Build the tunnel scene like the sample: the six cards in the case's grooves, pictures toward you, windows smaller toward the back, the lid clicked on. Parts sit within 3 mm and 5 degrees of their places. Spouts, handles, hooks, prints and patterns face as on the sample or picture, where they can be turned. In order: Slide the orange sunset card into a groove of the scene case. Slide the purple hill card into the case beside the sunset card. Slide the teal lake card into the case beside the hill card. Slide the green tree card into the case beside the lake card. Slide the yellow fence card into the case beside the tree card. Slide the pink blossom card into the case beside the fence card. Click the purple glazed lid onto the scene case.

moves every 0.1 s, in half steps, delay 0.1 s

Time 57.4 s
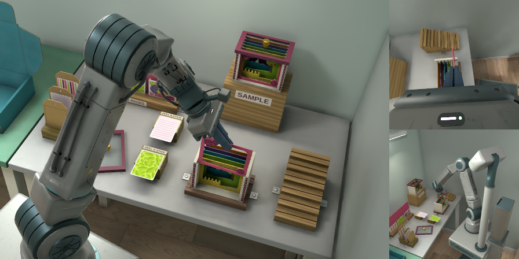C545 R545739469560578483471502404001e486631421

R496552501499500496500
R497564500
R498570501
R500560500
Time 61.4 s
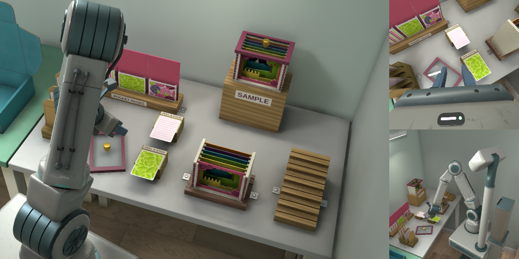C545 R472755499539580545576499435036e473632434

R454544525497462502500
R465558524498464504500
R481570522500468503500
R495572519501472502500
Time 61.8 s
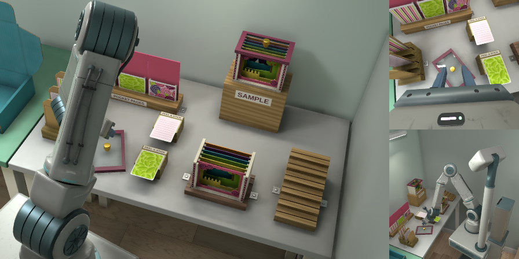C545 R463765504525581552591499458036e477638443

R500558513498480501500
R500536507500488500500
R500516503
hold
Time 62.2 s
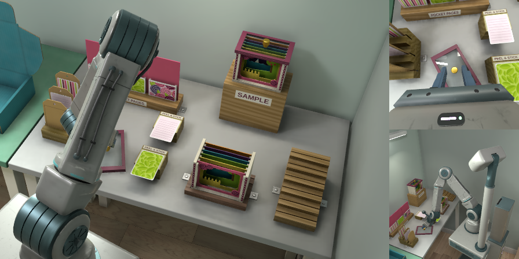C545 R463776506518582555595499470036e486649453

hold
R500500500
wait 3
R501508502
R502518506
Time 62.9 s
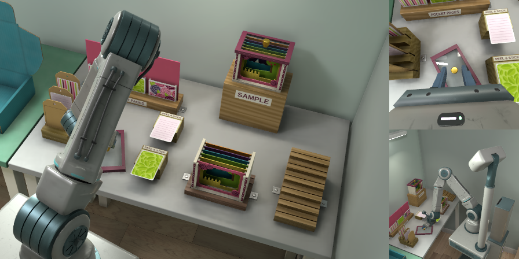C545 R463777507518581555595499470036e487650454

R503528510
R503532510
R502528506
R500522503
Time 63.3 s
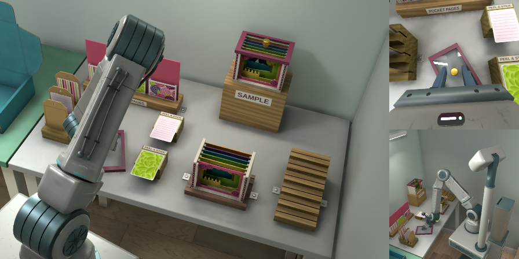C545 R464782508518582555595499470036e489655458

hold
R500504500
hold
R500500500500500500464
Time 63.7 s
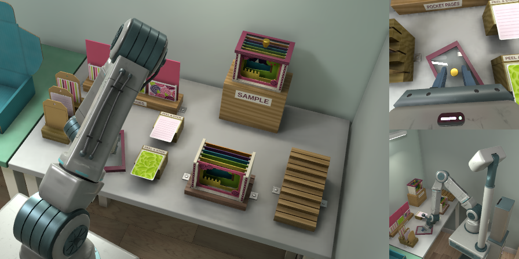C545 R464785509518582555595499470036e490659460

hold
hold
hold
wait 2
R500486497
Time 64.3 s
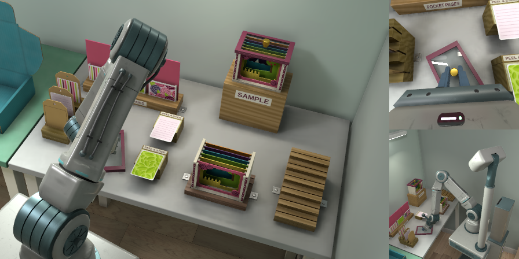C545 R464785509518582555595499470018e490659460

R498470494
R497452490500510500500
R497438487500520500500
R497432487500530500500
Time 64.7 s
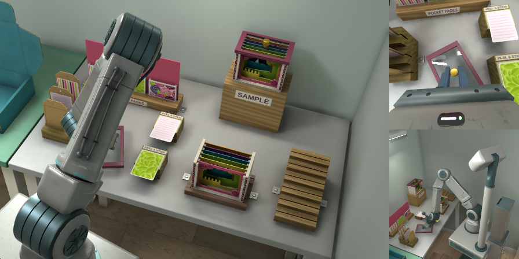C545 R464777507521581554594499465018e487653456

R499432488500536500500
R501434489500538500500
R500434487500538500500
R500434487500538500500
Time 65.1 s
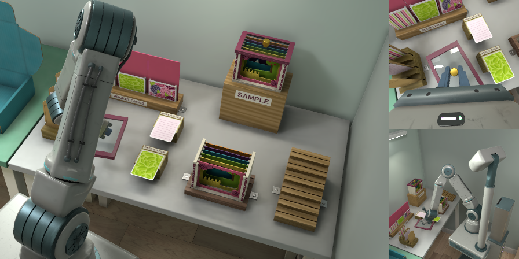C545 R463763505533581547582500442018e476640447

R502436486497540500500e471468459
R509442486497540500500
R519450483500540500500
R532462483500538500500
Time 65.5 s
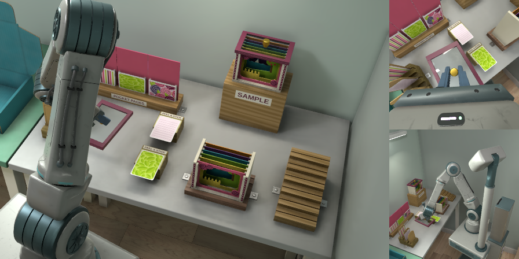C545 R464750502546582535562499421018e469633437

R544472482497538500500
R563484480497540500500
R574492479498540501500
R581498478498538501500
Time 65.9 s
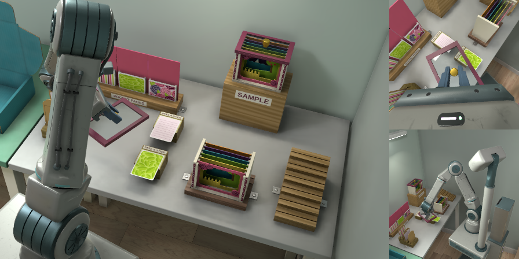C545 R475744497553582520536499407018e469630433

R584500478497538500500
R586502477497538500500
R583502477497538500500e535510503
R583500477497538500500
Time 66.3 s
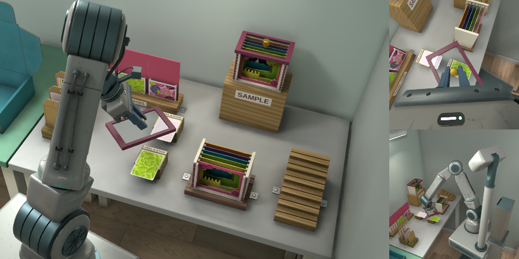C545 R493744493556583503509497400018e474631433

R583500477497540500500
R581502478497538500500
R581502478497538500500
R580500476497538500500
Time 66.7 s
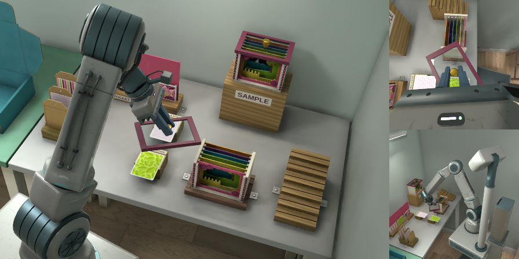C545 R510745487554583485480495402018e481634434

R580500476500538500500
R579500478500538500500
R580500479497538500500
R580504479497538500500e547530509
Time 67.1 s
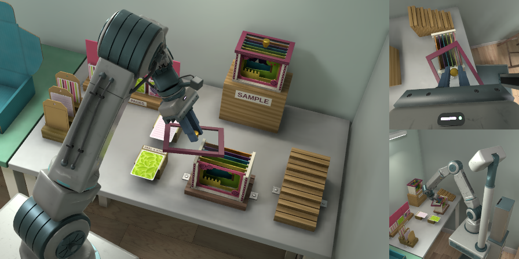C545 R528745483547583469453494412018e489637435

R575508480497534500500
R565516483500524500500
R550524490500512500500
R535526493
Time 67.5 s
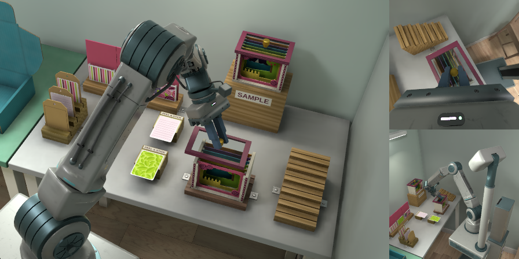C545 R543748479539582459435493424018e498644437

R525522496500502500500
R512512499
hold
hold
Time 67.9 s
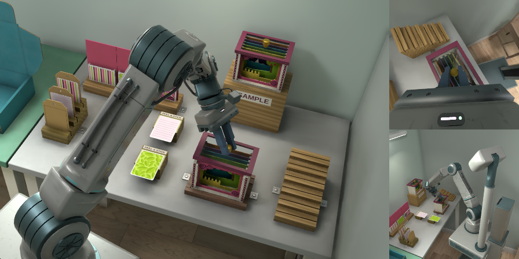C545 R547752478538582458434492425018e502647438

R499500498
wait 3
R500504500
R500510500
R498510501
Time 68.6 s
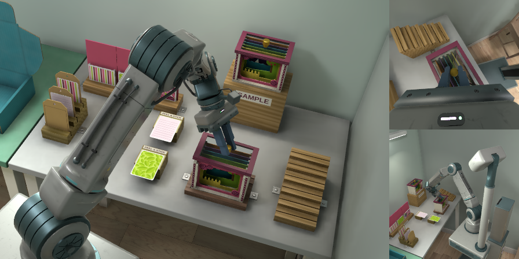C545 R547752478538582458434492425018e502647439

R496504501500500497500
R496502501498500494500
R496502501498500494500
R499504498499500496500
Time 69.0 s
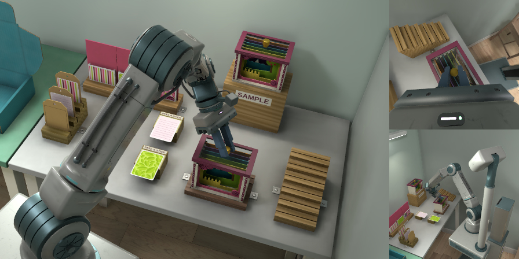C545 R546753478540581457434493425018e502648440

R501502494502500496500
R500504493506500498500
R499506496509500498500
R499504498507500500500
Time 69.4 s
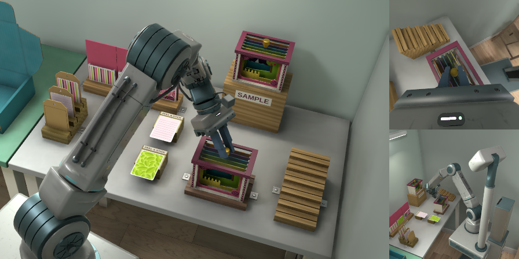C545 R546754477542581459434497425018e501647440

R501502502
R501502502500500500500
hold
hold
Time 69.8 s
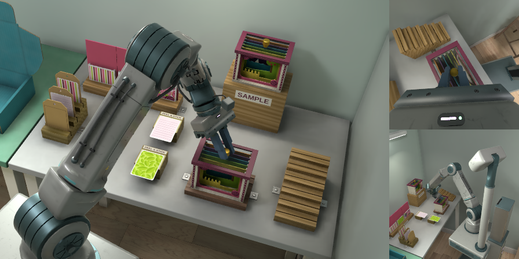C545 R546754477543582461434500425018e500646439

hold
R500506500
R500510500
R502514499
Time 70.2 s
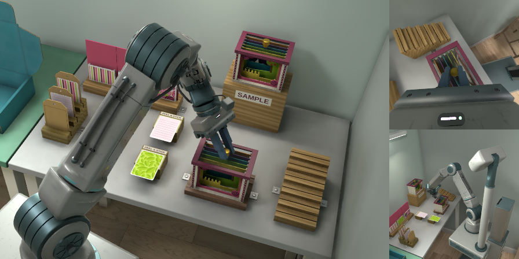C545 R546755477543581461434500425018e500646439

R502516499
R502518499
hold
hold
R503508500
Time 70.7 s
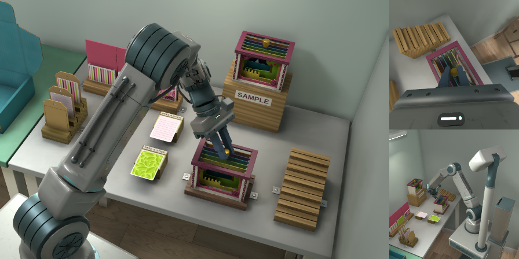C545 R546755477543581461434500425018e500647439

R501502502501500502522
hold
R500500500
hold
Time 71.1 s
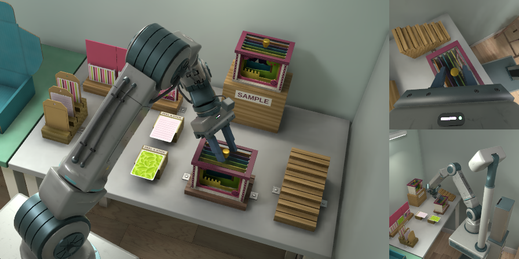C545 R546755477543582461434499425040e500647439

R500496500
R500488500
R500474500
R497450502
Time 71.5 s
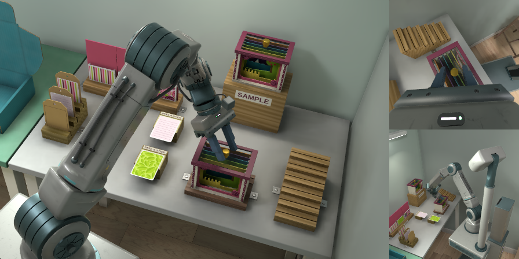C545 R546753477543582462434499425040e500646439

R495428504
R490418507
R487420510499500498500
R490440510
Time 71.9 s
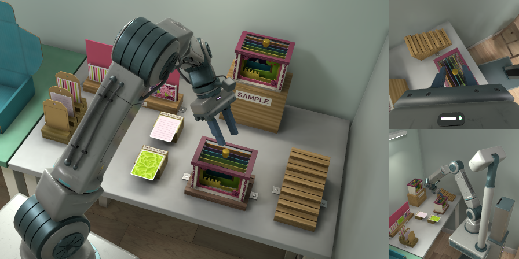C545 R545738478543582462434500425040e495640434

R493462508
hold
R500496500e505500494
hold
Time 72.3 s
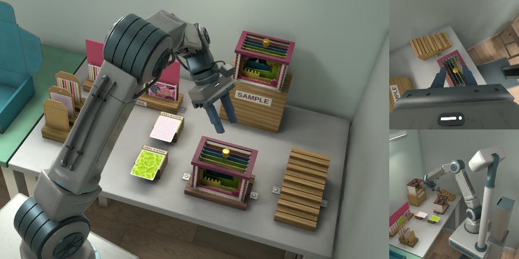C545 R543731480543582462434500425040e492637432

hold
hold
hold
hold
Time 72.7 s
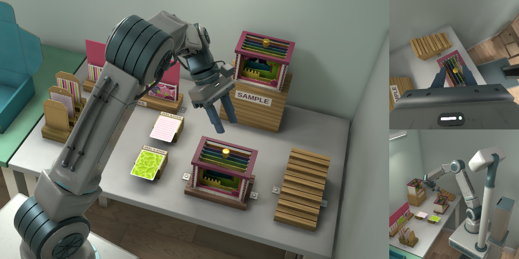C545 R544731480543582461434500425040e493638431

hold
hold
hold
hold
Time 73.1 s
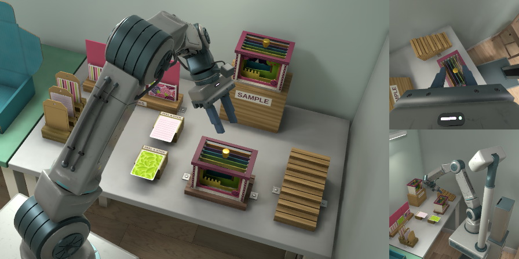C545 R544731480543582461434500425040e493638431

done
